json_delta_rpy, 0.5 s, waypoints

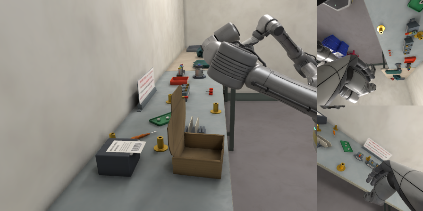R 391 -515 227, 0 0 -100, 100 0 0, 27, tips 15 29 134, 26 72 135, 6 72 135, -11 43 71. L 484 -285 364, 27 -94 20, 44 31 84, 12, tips 16 -36 135, 25 -65 135, 7 -65 135, -11 -43 72. Base. Camera 419 958 509, 29 -90 -33, -96 -29 -7

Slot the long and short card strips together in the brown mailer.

{"right": {"position": {"x": -0.1, "y": -0.3, "z": -0.2}, "rotation": {"roll": 0.0, "pitch": 0.1, "yaw": 0.0}, "thumb": {"thumb_x": -0.3, "thumb_y": 0.0, "thumb_z": 0.0}, "index": {"index_x": 0.0, "index_y": 0.4, "index_z": 0.1}, "middle": {"middle_x": 0.0, "middle_y": 0.1, "middle_z": 0.1}, "ring": {"ring_x": 0.0, "ring_y": -0.1, "ring_z": 0.0}}, "left": {"position": {"x": 76.1, "y": 17.9, "z": -3.6}, "rotation": {"roll": 2.6, "pitch": 80.5, "yaw": 42.3}, "grip": 0.11, "thumb": {"thumb_x": 0.0, "thumb_y": 0.3, "thumb_z": -0.7}, "index": {"index_x": -0.3, "index_y": 0.2, "index_z": -0.2}, "middle": {"middle_x": 0.8, "middle_y": 0.5, "middle_z": -0.2}, "ring": {"ring_x": 0.0, "ring_y": 0.0, "ring_z": 0.1}}, "base": {"forward": 0.1, "left": 0.1, "turn_left": 0.0}}
